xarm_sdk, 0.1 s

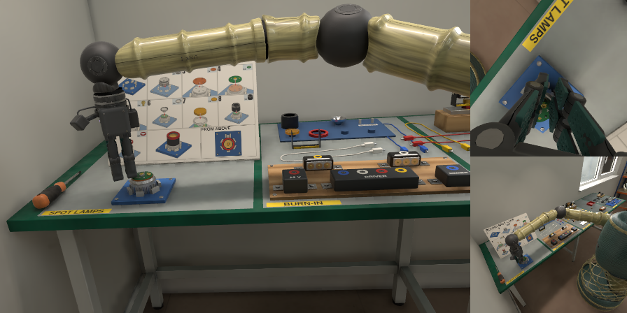R 843 274 66, 0 0 -100, 98 -21 0, 14. Base. Camera 62 479 367, 79 -51 -35, -56 -82 -7
arm.set_servo_cartesian([842.9, 273.8, 65.9, -179.9, -0.1, 78.1])
arm.set_gripper_position(103)
base.move(0.0, 0.0, 0.0)

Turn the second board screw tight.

arm.set_servo_cartesian([836.0, 274.4, 65.7, -179.9, -0.1, 95.1])
arm.set_gripper_position(58)
